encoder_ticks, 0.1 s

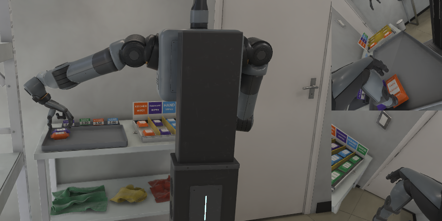R joints 9 -3 14 143 3 -115 -10, 424 -315 252, 0 0 -100, 100 0 0, 96, tips 17 -13 122, 29 106 123, 6 107 125, -18 107 121. L joints 16 67 -10 54 105 -89 -100, 438 589 67, -1 0 -100, -30 96 0, 71, tips 17 -3 124, 28 -91 124, 6 -90 125, -13 -41 66. Torso joints 759. Base. Camera -1057 233 511, 97 -10 -24, -10 -99 2
2148,2015,2206,3678,2083,745,1933,96,17,-13,122,29,106,123,6,107,125,-18,107,121,2230,2813,1939,2664,3244,1033,909,71,17,-3,124,28,-91,124,6,-90,125,-13,-41,66,759,0,0,2048

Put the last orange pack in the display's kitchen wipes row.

2149,2016,2206,3678,2082,745,1933,96,17,-13,122,29,106,124,6,107,125,-18,107,121,2253,2787,1925,2618,3222,1038,873,80,16,3,124,29,-97,124,6,-97,125,-13,-41,66,759,0,0,2048
